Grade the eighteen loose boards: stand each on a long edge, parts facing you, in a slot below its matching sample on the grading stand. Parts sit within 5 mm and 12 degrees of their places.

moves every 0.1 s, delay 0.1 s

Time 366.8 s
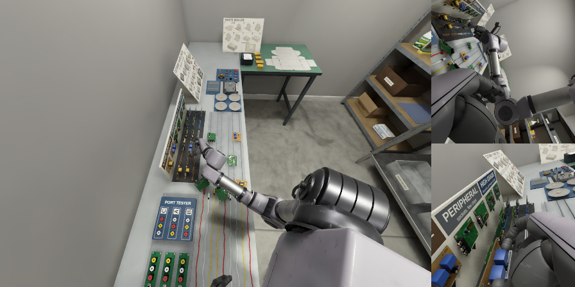C557 R465670353424564510514502599024t516520608i523573609m505545563r488543556l472540551e559653269 L513640209592478532528481406096t515512623i526395624m505394625r484394622l460398603e525622110 E443557

R468520496504500498500
R475523495504500497500
R487516496
R496505499501500500500
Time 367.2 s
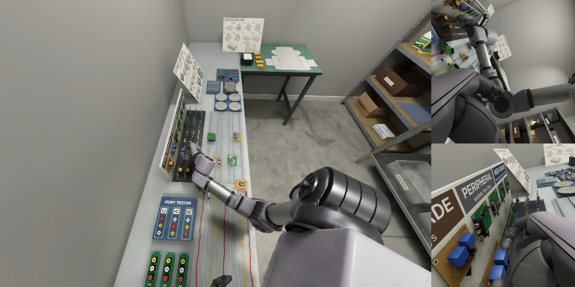C557 R453679351426567513514496599024t516520608i523573609m505545563r488543556l472540551e546653266 L513640209592478532528481406096t515512623i526395624m505394625r484394622l460398603e525622110 E443557

hold
hold
R495510502501499500500
R490519503502499499500
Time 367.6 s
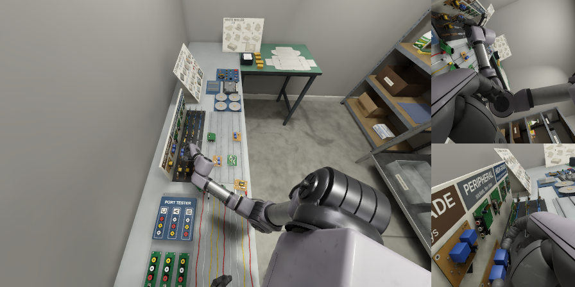C557 R453680351426566513514496599024t516520608i523573609m505545563r488543556l472540551e545653266 L513640209592478532528481406096t515512623i526395624m505394625r484394622l460398603e525622110 E443557

R492519502502499499500
R496514500
R499510498
R500508497499500500500
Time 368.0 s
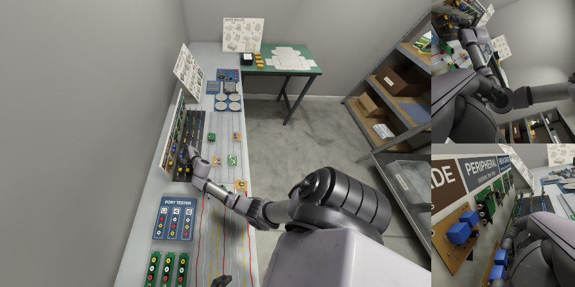C557 R450688352427566514512493599024t516520608i523573609m505545563r488543556l472540551e543653268 L513640209592478532528481406096t515512623i526395624m505394625r484394622l460398603e525622110 E443557

R500507500496500501500
R500506503493500501500
R500503503494500500500
hold
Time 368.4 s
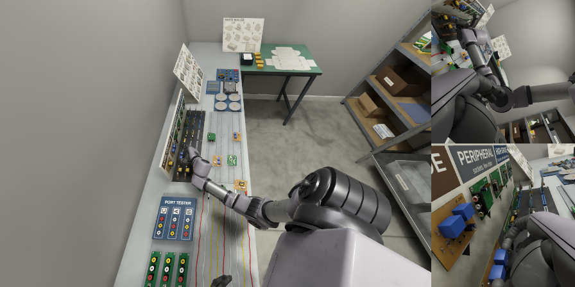C557 R449690352426566509513500599024t517520608i523574609m505545563r488543556l472540551e543653269 L513640209592478532528481406096t515512623i526395624m505394625r484394622l460398603e525622110 E443557

hold
Rt500507498i499494499
Rt500502500i500498500
Rt500499500i500501500
